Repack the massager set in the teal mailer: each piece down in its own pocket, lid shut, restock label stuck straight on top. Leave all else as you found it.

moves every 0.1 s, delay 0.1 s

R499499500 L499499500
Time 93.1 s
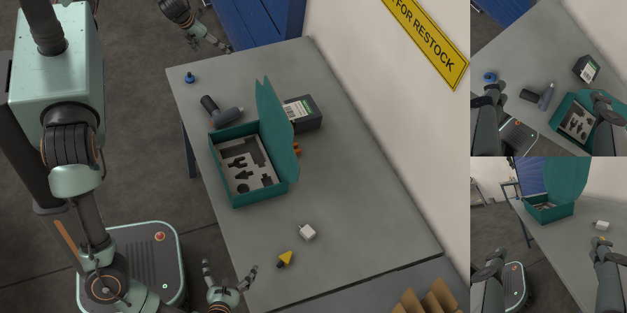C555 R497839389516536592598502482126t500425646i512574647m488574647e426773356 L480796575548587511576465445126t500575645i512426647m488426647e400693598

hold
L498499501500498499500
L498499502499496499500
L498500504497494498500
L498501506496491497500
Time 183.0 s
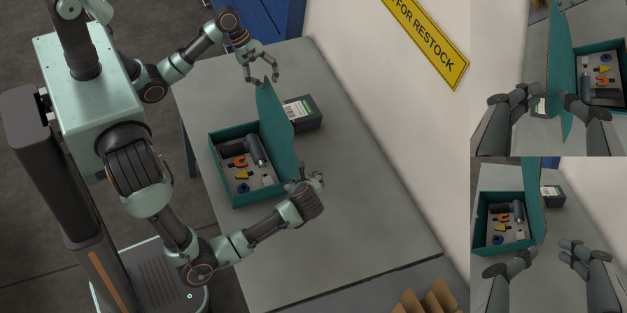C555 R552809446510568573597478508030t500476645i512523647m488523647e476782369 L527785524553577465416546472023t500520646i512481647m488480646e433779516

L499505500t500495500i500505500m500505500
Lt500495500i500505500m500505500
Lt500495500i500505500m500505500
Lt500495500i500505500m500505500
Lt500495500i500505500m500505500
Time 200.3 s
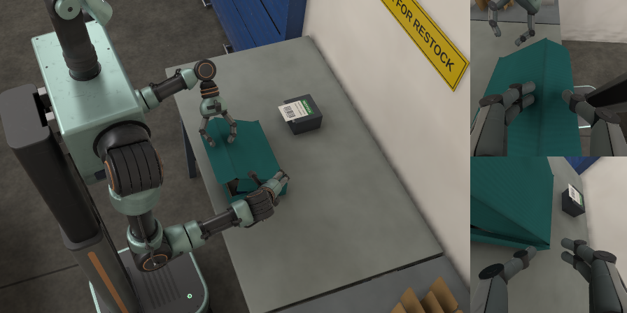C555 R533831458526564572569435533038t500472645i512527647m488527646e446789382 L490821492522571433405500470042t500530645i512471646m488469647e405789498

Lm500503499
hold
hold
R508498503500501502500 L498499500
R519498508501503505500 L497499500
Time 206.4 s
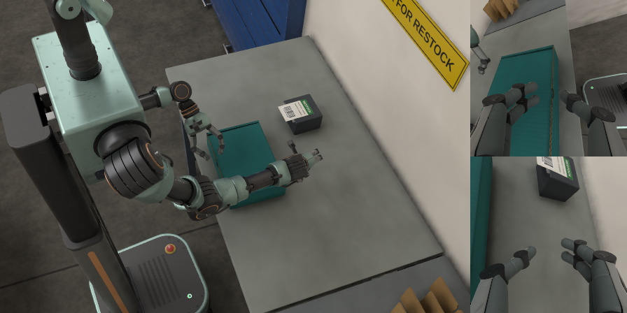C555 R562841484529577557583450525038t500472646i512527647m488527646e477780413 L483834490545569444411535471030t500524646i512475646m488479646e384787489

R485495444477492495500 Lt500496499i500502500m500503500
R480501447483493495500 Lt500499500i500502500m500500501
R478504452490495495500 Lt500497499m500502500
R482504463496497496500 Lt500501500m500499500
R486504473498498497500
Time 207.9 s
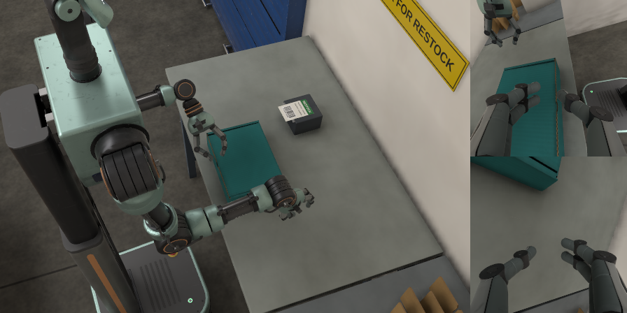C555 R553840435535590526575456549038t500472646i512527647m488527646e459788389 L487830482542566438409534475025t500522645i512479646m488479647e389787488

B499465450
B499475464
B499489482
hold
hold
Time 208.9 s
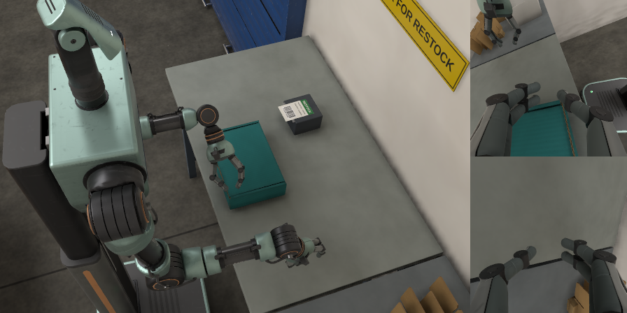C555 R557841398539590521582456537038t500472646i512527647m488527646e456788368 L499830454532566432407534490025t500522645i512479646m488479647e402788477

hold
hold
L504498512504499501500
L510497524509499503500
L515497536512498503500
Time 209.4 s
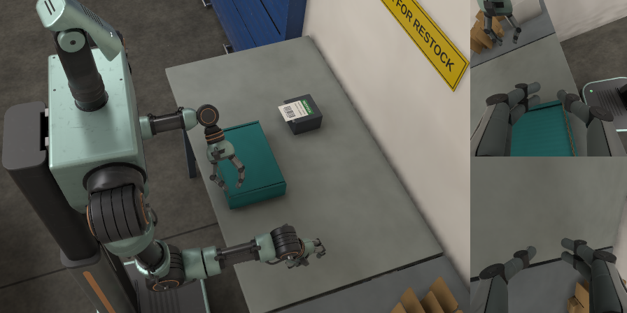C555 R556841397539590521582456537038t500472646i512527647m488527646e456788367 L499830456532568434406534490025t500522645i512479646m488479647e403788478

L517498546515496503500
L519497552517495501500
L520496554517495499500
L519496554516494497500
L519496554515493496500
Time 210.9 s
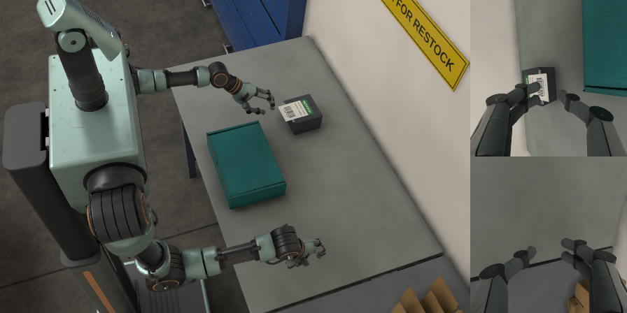C555 R556841397539590521582456537038t500472646i512527647m488527646e456788367 L530834539575567498434574489025t500522645i512479646m488479647e412779518

L506513509497500488500
L505509505497500489500
L504505502497500492500
L502502500498501496500
hold
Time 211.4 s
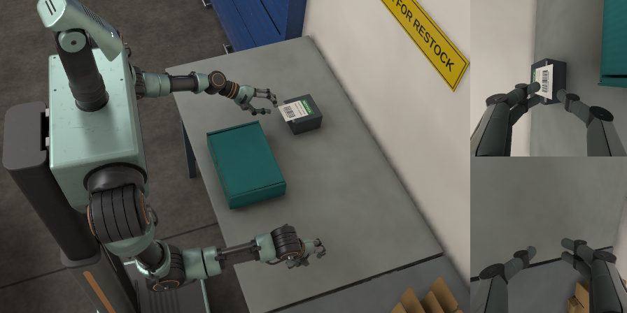C555 R556841397539590521582456537038t500472646i512527647m488527646e456788367 L534840545587548495452586484025t500522645i512479646m488479647e417780516

hold
hold
hold
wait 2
L500499498
hold
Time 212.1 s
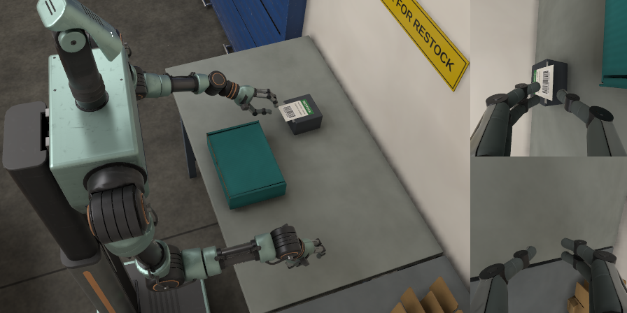C555 R556841397539590521582456537038t500472646i512527647m488527646e456788367 L535841545588547494453586484025t500522645i512479646m488479647e418780516

hold
L499498499
hold
L500499499
L506503499501499500500
L513508498501498499500
L518510498
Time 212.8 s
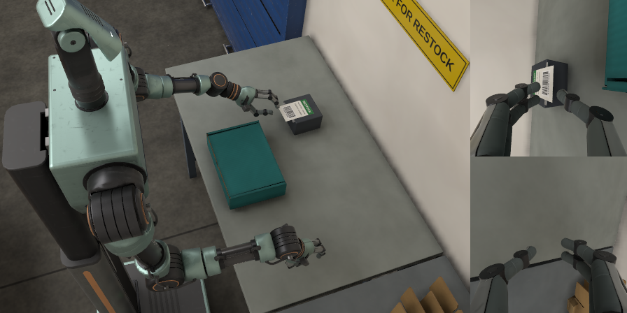C555 R556841397539590521582456537038t500472646i512527647m488527646e456788367 L537842545588547495453587484025t500522645i512479646m488479647e420780516

L519510498t500498500i500502500m500503500
L516508498t500496500i500504500m500505500
L513506498
L507502499t500496500i500504500m500505500
L502500499t500496500i500504500m500505500
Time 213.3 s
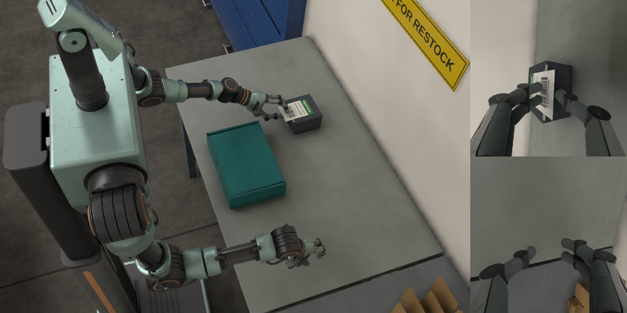C555 R557841397539590521582456537038t500472646i512527647m488527646e456788367 L546847544589546496454587483018t500518645i512483646m488483647e433780512

Lt500496500i500504500m500505500
Lt500496500i500504500m500505500
Lt500496500i500504500m500505500
Lt500496500i500504500m500505500
Lt500496500i500504500m500505500
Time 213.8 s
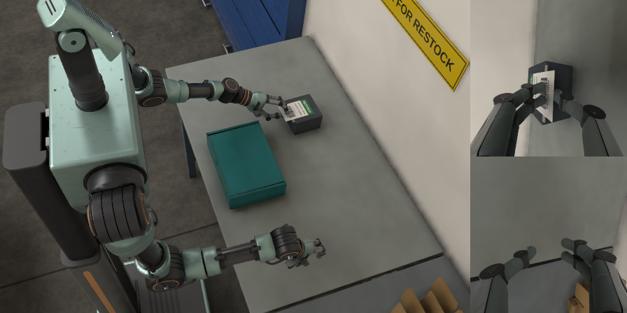C555 R556841397539590521582456537038t500472646i512527647m488527646e456788367 L546847544588546496454587483006t500512645i512488646m488490647e434780512

Lt500501500i500504500m500500499
Li500504500m500500499
Li500504500
Lt500499500i500499500
L499499500t500496499i500501499m500503499
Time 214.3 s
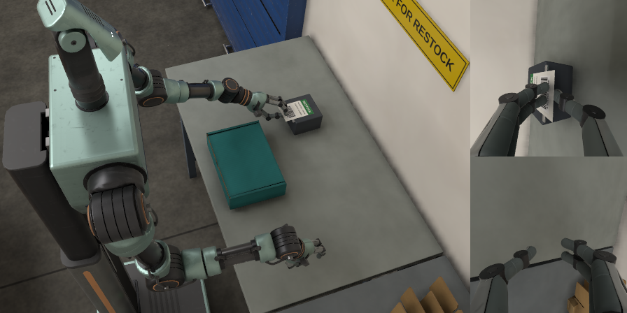C555 R556841397539590521582456537038t500472646i512527647m488527646e456788367 L546847544588546496454587483004t500513645i512493646m488491646e434780512

Lt500493497i500503498m500505498
hold
Lt500495498
Lm500505498
L498496500500500501500
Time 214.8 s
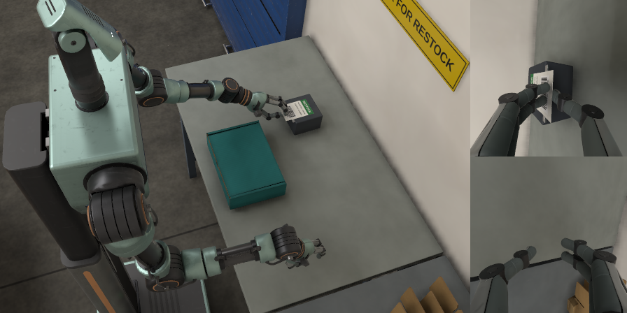C555 R556841397539590521582456537038t500472646i512527647m488527646e456788367 L546847544589546496454587483000t500510644i512494645m488491646e434780512

L495489499
L491483498499500501500m500505498
L485480495m500504499
L483477493t500499500m500502500
L482478492m500501500
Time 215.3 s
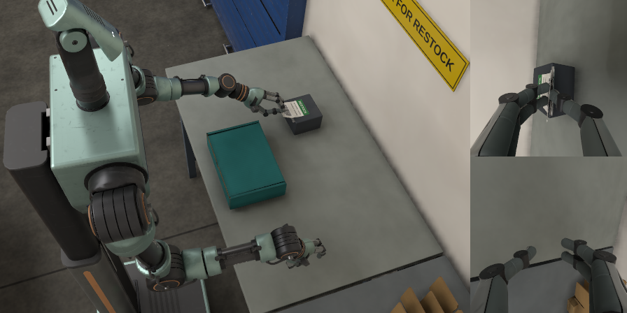C555 R556841397539590521582456537038t500472646i512527647m488527646e456788367 L542840543588548495452586483000t500508644i512494645m488493645e426781514

L482478493
L480477492i500502500
L480476490501500499500
L479477487501500497500
L479481479501500496500
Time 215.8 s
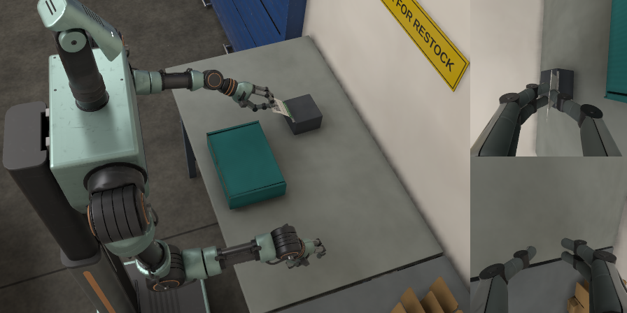C555 R556841397539590521582456537038t500472646i512527647m488527646e456788367 L532828539588547496453587483000t500509644i512495646m488493646e409779518

L477487465502499496500
L476491454502499496500t500498499i500502499
L475493448
L475494448
L474497449499501501500
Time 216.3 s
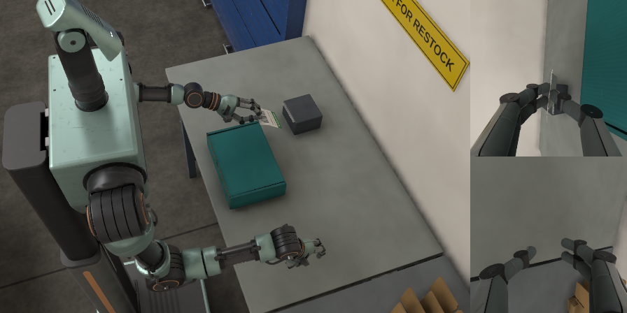C555 R556841397539590521582456537038t500472646i512527647m488527646e456788367 L519823517591542498458590485000t500509644i512495646m488493646e391778509

L476500454499502502500t500497499i500502499m500502500
L479502460499502503500t500496499i500503499
L483503467498502503500t500497499
L488503477498501503500t500498499i500502499
L492503486499501502500
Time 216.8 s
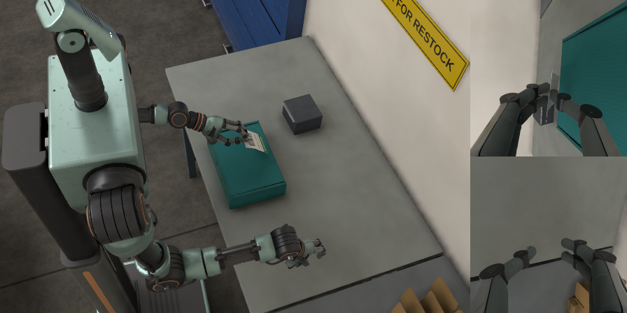C555 R556841397539590521582456537038t500472646i512527647m488527646e456788367 L508824495589546495454587483000t500509645i512495646m488493646e380779488

Lt500497499
hold
L499499500
hold
hold
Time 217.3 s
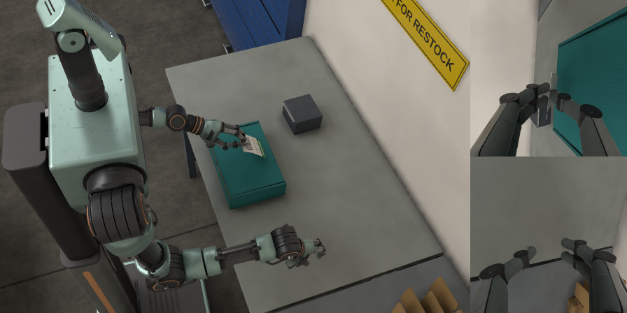C555 R556841397539590521582456537038t500472646i512527647m488527646e456788367 L506824493588547494452586483000t500509645i512495646m488493646e378778484

L501508500
L501516500
L498518499500500501500
L493517498499500503500
L489516496498500505500
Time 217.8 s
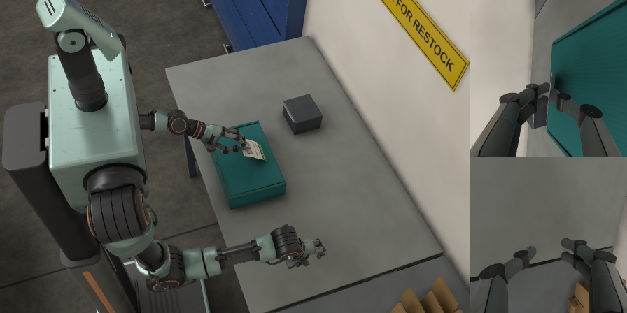C555 R556841397539590521582456537038t500472646i512527647m488527646e456788367 L506831493587548494451586483000t500509645i512495646m488493647e380779483

L486516495498500507500
L488516496497500509500
L490517497496500511500t500498499
L495513498495500515500t500499500i500501500m500501500
L500509499493500519500t500501500i500499500m500499500
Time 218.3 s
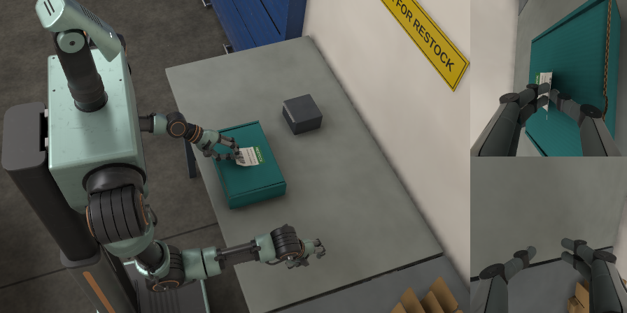C555 R556841397539590521582456537038t500472646i512527647m488527646e456788367 L500841491578562491438575479000t500509645i512495646m488493647e380779482

L503503501492500522500t500502500i500498500m500498500
L505499501492500524500t500504500i500496500m500496500
L506499502492500525500t500505500i500495500m500495500
L507500503491500526500t500508501i500493501m500493500
L506501502491500525500t500508501i500494501m500495500
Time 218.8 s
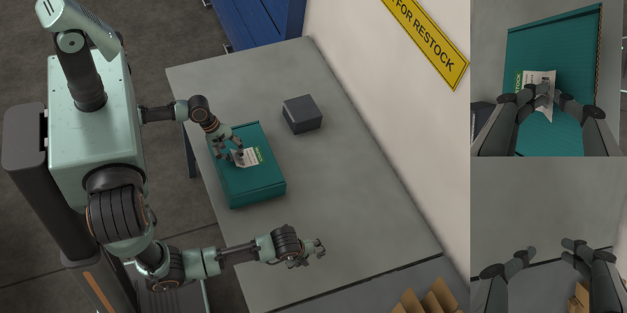C555 R556841397539590521582456537038t500472646i512527647m488527646e456788367 L501843491545587480413538470006t500513645i512491646m488489647e395785489

L505501502492500523500t500506501i500495501
L503502501493500520500
L502501500494500517500t500501500
L501500499496500510500
L499501499t500497499i500502499m500502499
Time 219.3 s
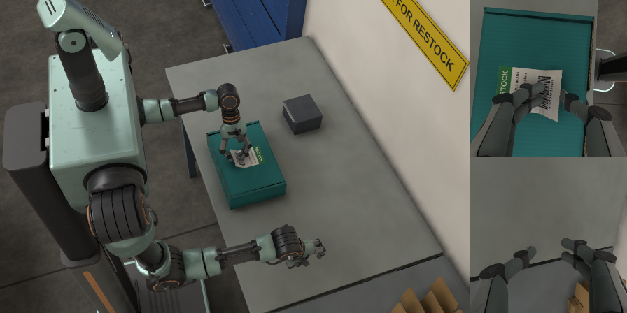C555 R556841397539590521582456537038t500472646i512527647m488527646e456788367 L503843492511594468406499467019t500521646i512485647m488484647e418788494

L498501499500501500500t500493498i500505499m500505499
Li500505498m500506498
Lt500493498
L499502499m500506498
L498502499503502503500t500498500i500499501m500504499
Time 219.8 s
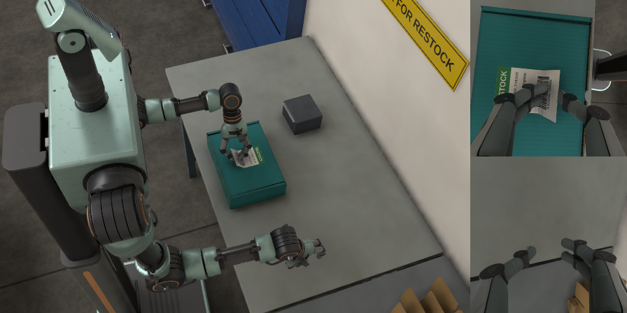C555 R556841397539590521582456537038t500472646i512527647m488527646e456788367 L503843492509594468406498467012t500517644i512490645m488484647e420788494

L497502498507504507500t500503501i500493502m500499500
L497501497510504508500t500506501i500489502m500496500
L496501496510502508500t500506501i500491501
L496500495509501508500t500510501i500491500m500492500
L496500496509502508500t500508501i500496500
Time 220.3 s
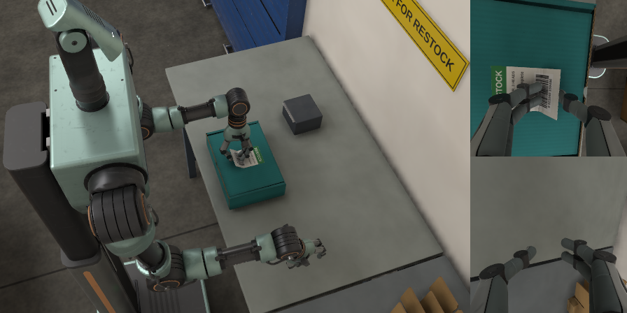C555 R557841397539590521582456537038t500472646i512527647m488527646e456788367 L502844492497598482405491470021t500519645i512481647m488482646e425789486

L497499496510502508500t500512501i500493500m500487501
L496499496509502507500t500511500m500488501
L493500493505501505500t500507500
L490500491t500499500m500496501
L488501490500500500500
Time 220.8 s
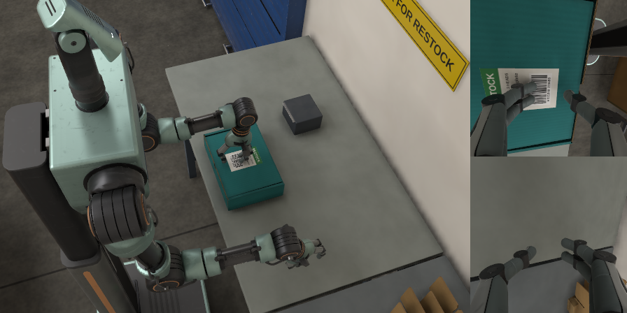C555 R556841397539590521582456537038t500472646i512527647m488527646e456788367 L499843489485599496406484471043t500532646i512473647m488470646e431788475

L488501490m500501500
L487502490t500498500m500502500
L487502493m500503500
L488501499
L490500506m500503501
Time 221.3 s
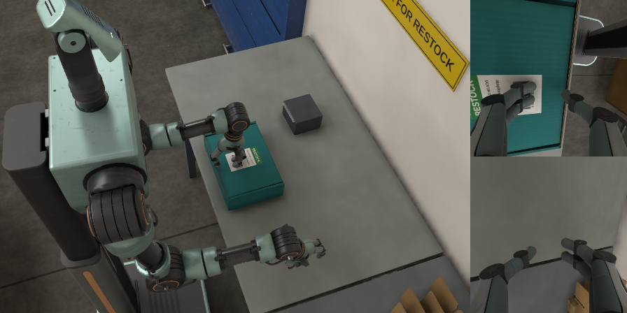C555 R556841397539590521582456537038t500472646i512527647m488527646e456788367 L493844485485599496406484471039t500528646i512473647m488471646e425788470

L492499511
L495499513
L497499513m500501500
L499500513
L507500510
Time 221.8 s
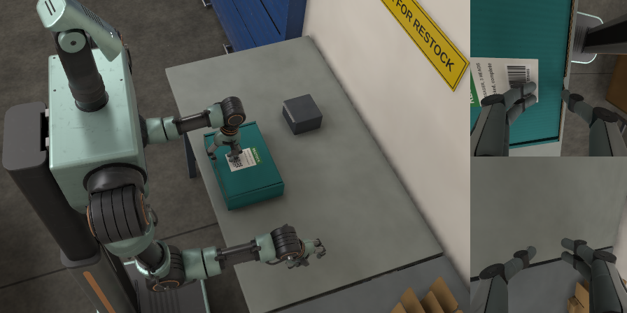C555 R556841397539590521582456537038t500472646i512527647m488527646e456788367 L491844491485599495406484471037t500528646i512473647m488474647e422789475

L516500507m500499500
L521500507
L521499507m500498500
L522499507m500497500
L521499507
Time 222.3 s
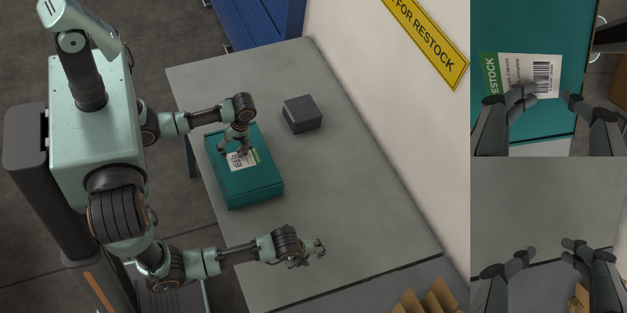C555 R556841397539590521582456537038t500472646i512527647m488527646e456788367 L500843496485599495406484471036t500528646i512474646m488475646e430788481

L521501507
L521502507i500498501m500497501
L520502506
L520502503i500495502
L517503494i500494502m500494502
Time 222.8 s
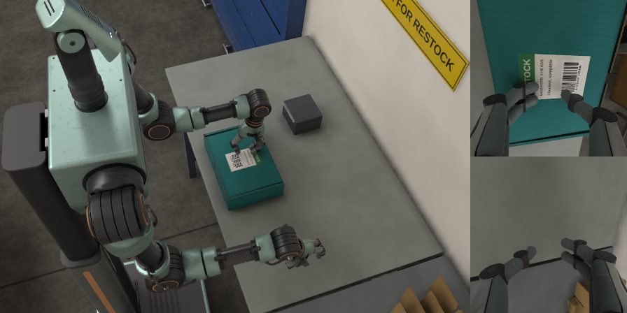C555 R556841397539590521582456537038t500472646i512527647m488527646e456788367 L512844499485599496406484471034t500528646i512477646m488476646e442785484

L511505485i500493502m500493502
L501506481i500491502m500492502
L491506480m500491502
L482506483i500491502
L475506486i500493502m500494502
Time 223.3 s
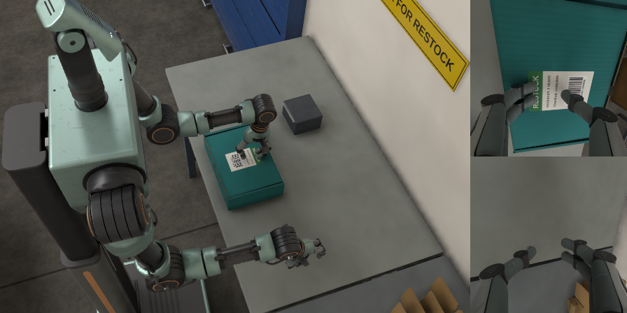C555 R556841397539590521582456537038t500472646i512527647m488527646e456788367 L515843493487599496405486470039t500528646i512473646m488472646e446784480

L472505488
L472504489m500500501
L472503490i500502501m500502501
L473502491i500504501m500504501
L475502491i500506500m500506500
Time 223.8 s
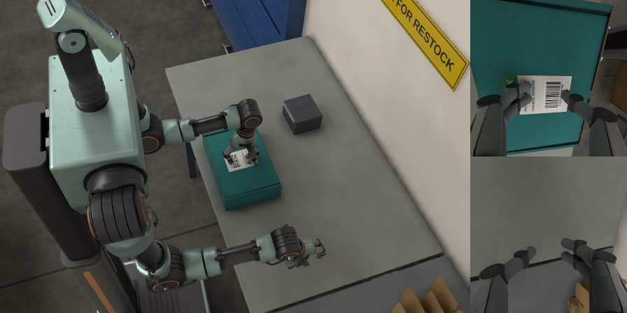C555 R556841397539590521582456537038t500472646i512527647m488527646e456788367 L503843488487599496405486471045t500528646i512466648m488466648e434787474

L480501493i500506500m500506500
L487501496i500505499m500505499
L494500498i500504499m500504499
Lm500503499
Li500501499m500501499
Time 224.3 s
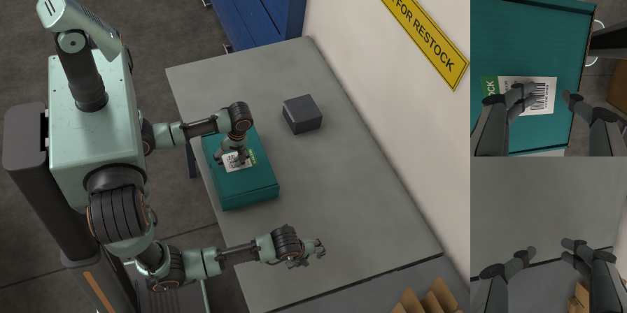C555 R556841397539590521582456537038t500472646i512527647m488527646e456788367 L497843485485599496406484471037t500528646i512473647m488473647e428788470

L499497500t500503500i500496500m500496500
L498487500500500499500t500511500i500488500m500488500
L497477502501500496500
L489474512504500487500
L480473524507500477500
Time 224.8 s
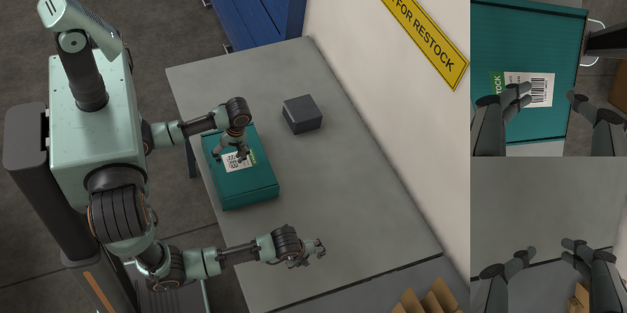C555 R557841397539590521582456537038t500472646i512527647m488527646e456788367 L496837486490599497405490471055t500537646i512464647m488465647e427788470

L474474530508500472500
L474476531509500473500m500499500
L480480526508500480500
L487486519506500489500
L494493510503500496500
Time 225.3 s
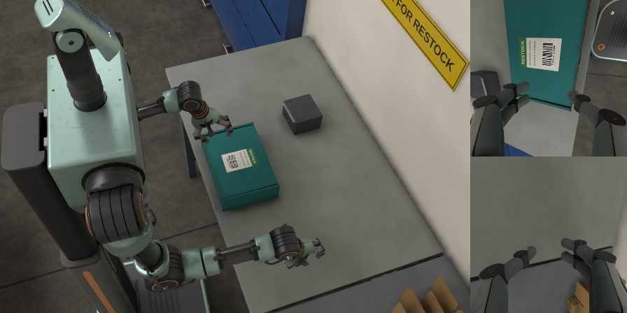C555 R556840397539590521582456537038t500472646i512527647m488527646e456788367 L485824501532594511410534473059t500539646i512462647m488462647e391784483

hold
hold
L499499499
hold
hold
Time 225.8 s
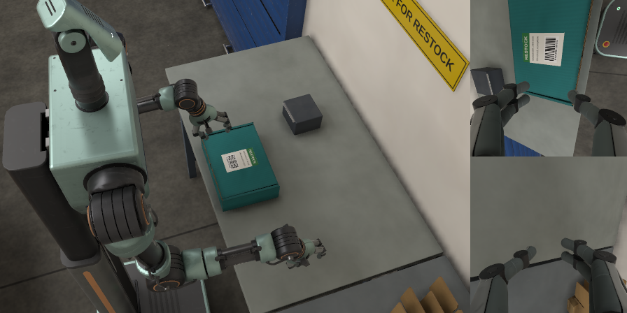C555 R557841397539590521582456537038t500472646i512527647m488527646e456788367 L485823503534593513411536473059t500539646i512462647m488462647e387782488

hold
hold
hold
hold
hold
L499499500500500499500
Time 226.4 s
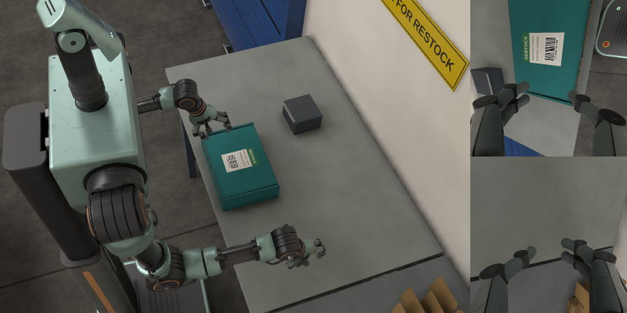C555 R557841397539590521582456537038t500472646i512527647m488527646e456788367 L485823503534593513411536473059t500539646i512462647m488462647e387782488

hold
hold
hold
hold
hold
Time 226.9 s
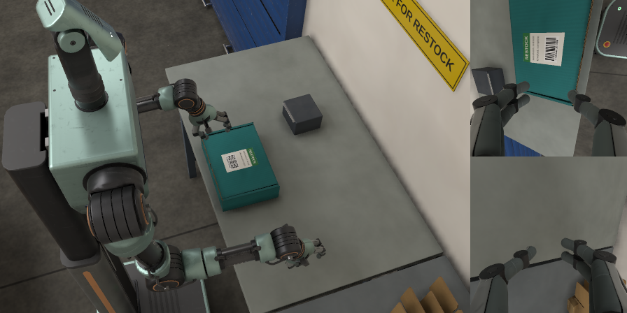C555 R556841397539590521582456537038t500472646i512527647m488527646e456788367 L485823503535593513411537473059t500539646i512462647m488462647e387782488

done
